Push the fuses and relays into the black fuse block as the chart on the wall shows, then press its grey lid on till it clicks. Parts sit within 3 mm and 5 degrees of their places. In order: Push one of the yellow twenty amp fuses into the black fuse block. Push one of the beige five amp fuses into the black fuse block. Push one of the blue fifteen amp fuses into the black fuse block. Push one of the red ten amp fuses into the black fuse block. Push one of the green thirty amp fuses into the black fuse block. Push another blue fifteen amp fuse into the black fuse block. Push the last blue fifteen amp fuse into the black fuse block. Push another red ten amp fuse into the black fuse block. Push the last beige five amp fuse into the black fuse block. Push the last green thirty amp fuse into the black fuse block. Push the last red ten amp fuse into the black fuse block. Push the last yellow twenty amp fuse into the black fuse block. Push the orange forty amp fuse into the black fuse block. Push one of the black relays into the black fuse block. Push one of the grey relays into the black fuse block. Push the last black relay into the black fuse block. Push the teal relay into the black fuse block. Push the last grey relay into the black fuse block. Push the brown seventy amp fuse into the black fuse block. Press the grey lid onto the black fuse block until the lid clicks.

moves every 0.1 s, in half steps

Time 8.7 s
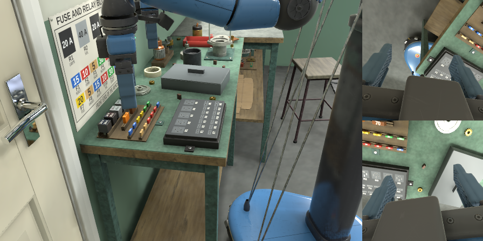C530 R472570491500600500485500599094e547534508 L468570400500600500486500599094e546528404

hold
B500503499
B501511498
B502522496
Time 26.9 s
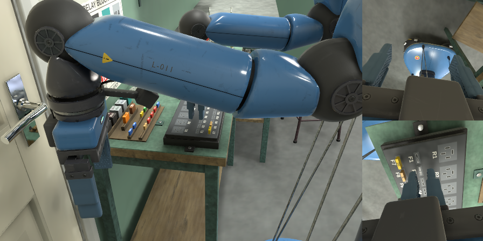C530 R500603433500600500402500520016e582548446 L463580341500600500494500600094e541538339

R388498505
R390500505
R392500504
R392502504
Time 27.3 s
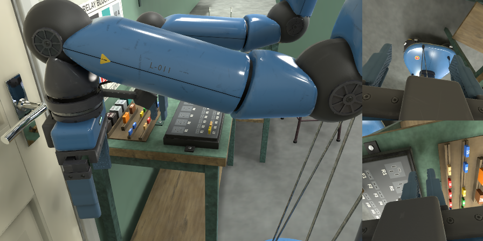C530 R476604434501600500402500520016e558546443 L463580342500600500494500600094e541538339

R395506506
R413526504
R437548502
R466550502
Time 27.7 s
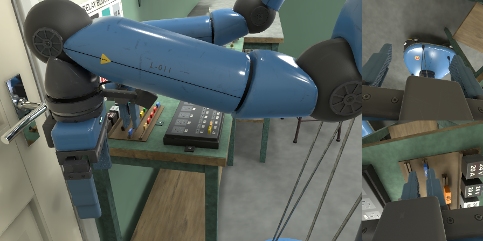C530 R459610435501600500402501520016e538539442 L463580341500600500494500600094e541538339

R488542501
R500526500
R504508499
hold
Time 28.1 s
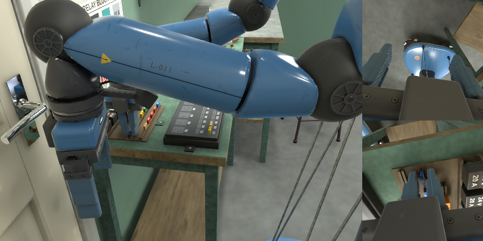C530 R458615435500600500402500520016e535538442 L463580342500600500494500600094e541538339

hold
R500500500500500500484
hold
hold
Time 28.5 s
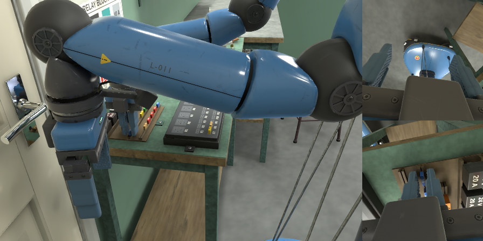C530 R458615435500600500402500520008e536538442 L463580341500600500494500600094e541538339

hold
hold
hold
R500498500
R502482500
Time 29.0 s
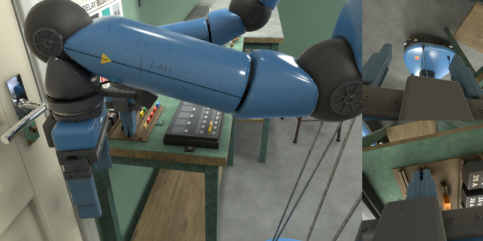C530 R458615435500600500402500520004e536538442 L463580341500600500494500600094e541538339

R508460500
R535452502
R571456506
R596472507
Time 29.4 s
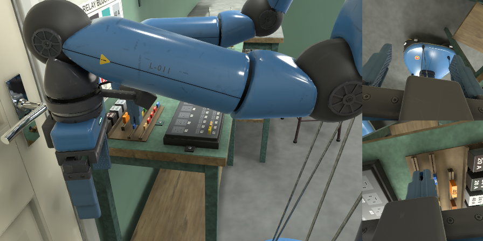C530 R465606436500600500402499520004e546543442 L463580341500600500494500600094e541538339

R606490506
R609500508
R607500508
R607500508
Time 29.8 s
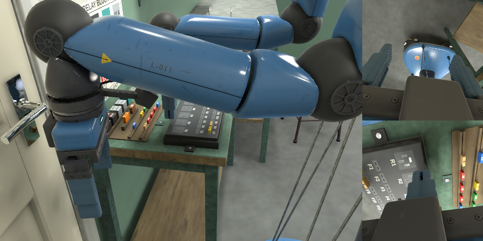C530 R489605437499600500402499520004e569548444 L463580342500600500494500600094e541538339

R606502506
R600504506
R585504505
R559512505
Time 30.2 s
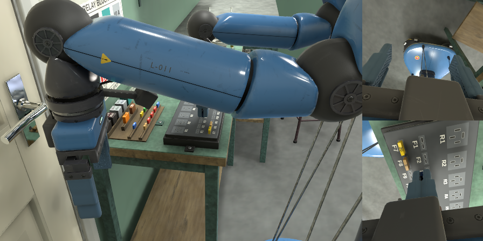C530 R510605439500600500402500520004e590547446 L463580341500600500494500600094e541538339

R530520503
R511516502
hold
hold
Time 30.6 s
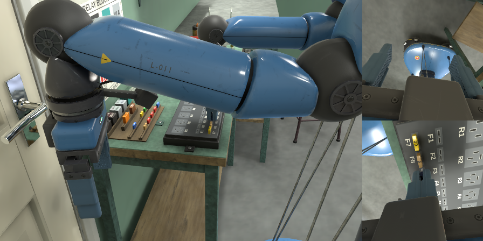C530 R514608439500600500402500520004e594546446 L463580342500600500494500600094e541538339

hold
R500506500
R500512500
R500518500
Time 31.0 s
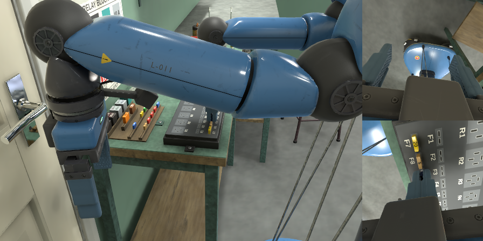C530 R514609439500600500402500520004e594546446 L463580341500600500494500600094e541538339

R500520500
R500512500
R500500500
R500496500
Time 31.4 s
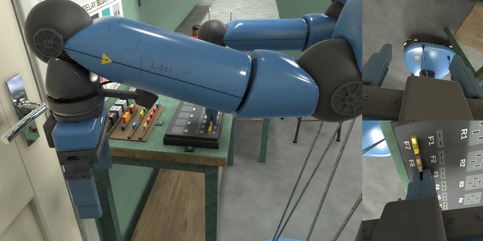C530 R514611439500600500402500520004e594547447 L463580341500600500494500600094e541538339

hold
hold
R500496500500500502512
hold
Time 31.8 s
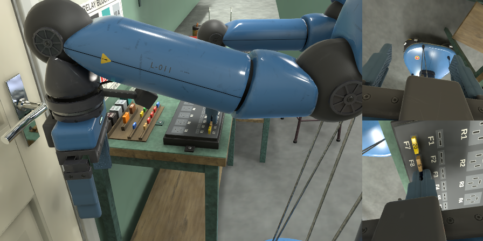C530 R514611439500600500402500520004e594546447 L463580342500600500494500600094e541538339

hold
hold
R502496500
R500480502
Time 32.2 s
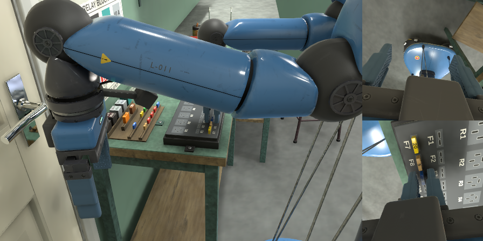C530 R514610439499600500402499520016e594546447 L463580342500600500494500600094e541538339

R493466504
R461472517
R429488531
R412496537
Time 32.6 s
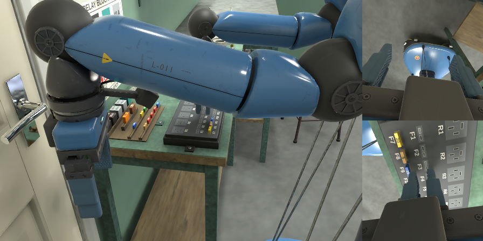C530 R506605443499600500402499520016e586548445 L463580341500600500494500600094e541538339

R408498538
R409500540
R412500539500500500500
R414504538
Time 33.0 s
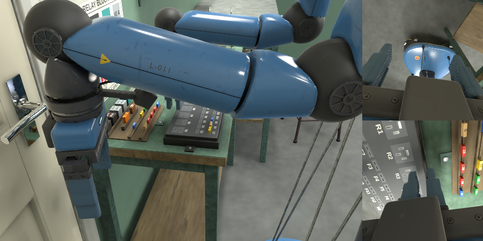C530 R486605451500600500402500520016e566547446 L463580342500600500494500600094e541538339

R418512537
R435530529
R457544518
R479542509
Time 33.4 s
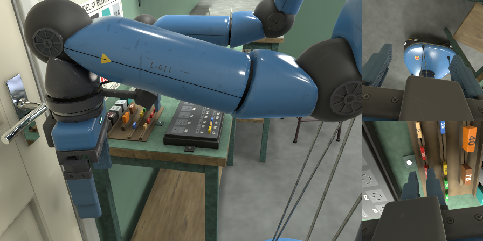C530 R471611458500600500402500520016e550544448 L463580342500600500494500600094e541538339

R496532501
R502516500
hold
R502500500
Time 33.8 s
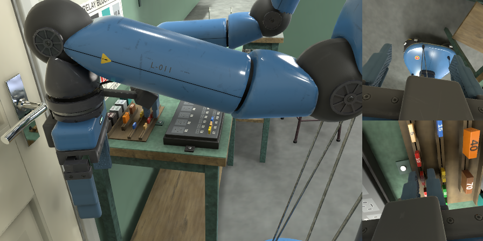C530 R471615458500600500402500520016e549544448 L463580341500600500494500600094e541538339

hold
R500500498500500500484
hold
hold
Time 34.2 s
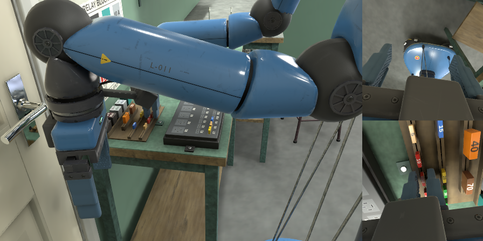C530 R471616458500600500402500520015e549544448 L463580342500600500494500600094e541538339

hold
hold
hold
R500496502
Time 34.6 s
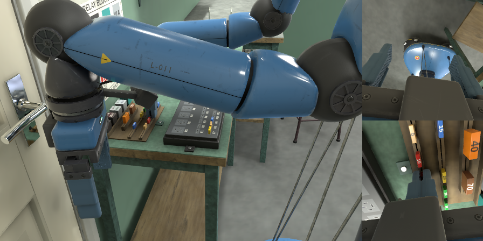C530 R471615458500600500402500520004e549544448 L463580342500600500494500600094e541538339

R504476499
R514458497
R544458488
R577468478
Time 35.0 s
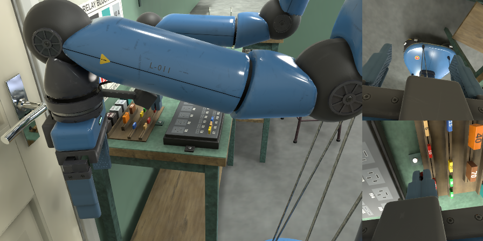C530 R477608456499600500402499520004e555545447 L463580342500600500494500600094e541538339

R597482474
R602494472
R602500472
R600502473
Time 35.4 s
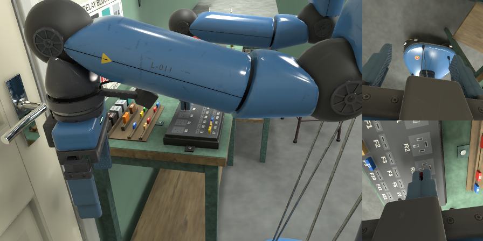C530 R499606450499600500402499520004e577548445 L463580341500600500494500600094e541538339

R593502474
R579504478
R556508483
R533512490
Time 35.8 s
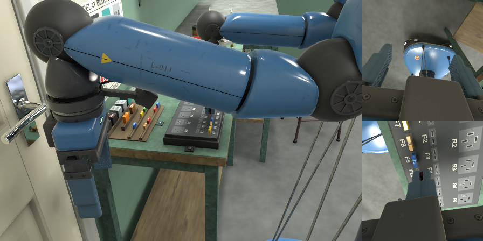C530 R513607446500600500402500520004e594546445 L463580341500600500494500600094e541538339

R516508496
hold
hold
hold
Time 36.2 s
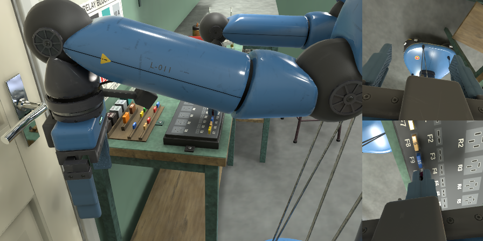C530 R515608445500600500402500520004e596546445 L463580342500600500494500600094e541538339

R500506500
R500514500
R500518500
R500520500
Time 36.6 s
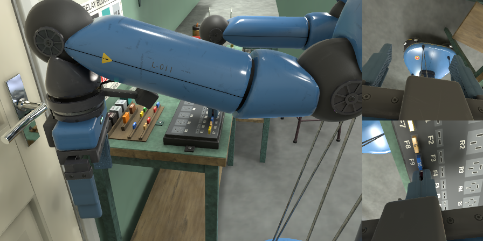C530 R515610445499600500402500520004e595546445 L463580341500600500494500600094e541538339

R500514500
R500502502
R500496502
hold
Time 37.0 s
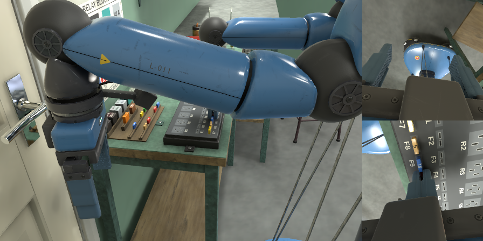C530 R515611445500600499402500520004e595546445 L463580342500600500494500600094e541538339

hold
R500496502500500500512
hold
hold
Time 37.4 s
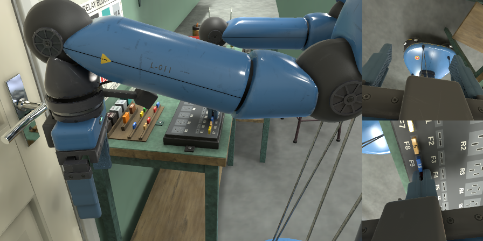C530 R515611445500600499402500520004e595546445 L463580341500600500494500600094e541538339

hold
hold
hold
R500496498
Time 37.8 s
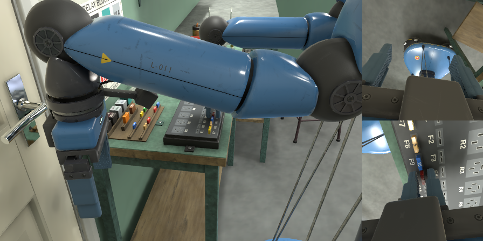C530 R515610445500600499402500520016e595546445 L463580342500600500494500600094e541538339

R500480498
R493464504
R466466522
R435480540
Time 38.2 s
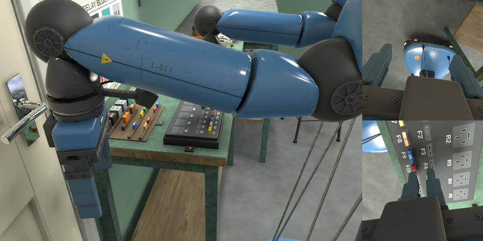C530 R510604449500600499402500520016e592547444 L463580341500600500494500600094e541538339

R419492550
R416498552502500500500
R416498552
R417498550
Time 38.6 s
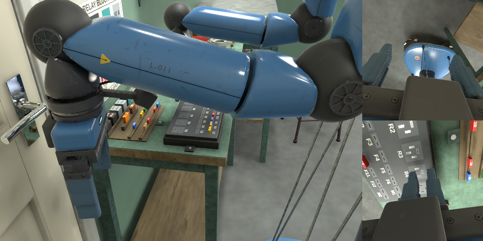C530 R491603460500600500402501520016e573548446 L463580342500600500494500600094e541538339

R417498550
R418500552
R420508551
R423518547
